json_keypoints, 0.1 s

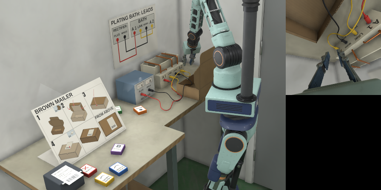R 360 -461 132, 30 -46 -83, 85 53 2, 32. Base. Camera -263 1684 993, 37 -82 -43, -93 -37 -8
{"arm": {"points": [323.3, -405.5, 231.7, 337.9, -474.6, 131.3, 381.7, -447.3, 132.2]}, "base": [0.0, 0.0, 0.000]}

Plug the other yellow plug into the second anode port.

{"arm": {"points": [325.3, -385.8, 231.7, 328.6, -458.3, 132.7, 376.2, -438.2, 133.0]}, "base": [0.2, -0.1, 0.001]}
